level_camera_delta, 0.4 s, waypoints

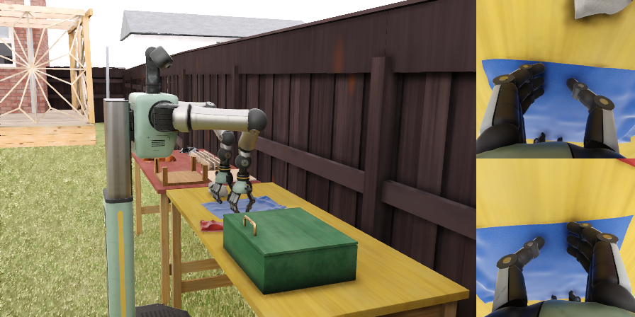R 27 615 2021, -1 100 -1, -91 -1 -41, 35, tips 0 -27 145, 23 26 147, 0 26 146, -23 26 147. L -65 615 2216, -2 100 -1, 91 2 42, 36, tips 0 27 145, 23 -26 146, 0 -26 147, -23 -26 147. Base. Camera 634, 0 18 98, 100 -1 0

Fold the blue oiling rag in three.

R501500501500500500499t500500500i500500500m500500500r500500500 L502499500500500500499t500500500i500500500m500500500r500500500 B500500500
